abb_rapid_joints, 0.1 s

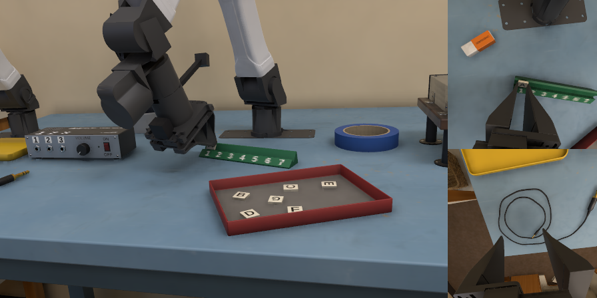R joints 1 29 69 86 90 -1, 399 -293 118, -7 0 -100, -5 100 0, 75. L joints 24 20 113 74 88 4, 219 218 31, -43 16 -89, 34 94 0, 17. Camera 936 436 226, -93 -25 -27, -24 97 -7
T_ROB_R: MoveAbsJ [1.4,29.3,69.1,85.7,90.2,-1.4], vmax, fine, tool0;
T_ROB_R: g_MoveTo 75.0;
T_ROB_L: MoveAbsJ [24.3,20.2,113.3,73.9,88.0,3.8], vmax, fine, tool0;
T_ROB_L: g_MoveTo 16.9;

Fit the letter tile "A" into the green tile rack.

T_ROB_L: MoveAbsJ [24.3,20.2,113.6,73.4,87.9,3.7], vmax, fine, tool0;
T_ROB_L: g_MoveTo 14.3;
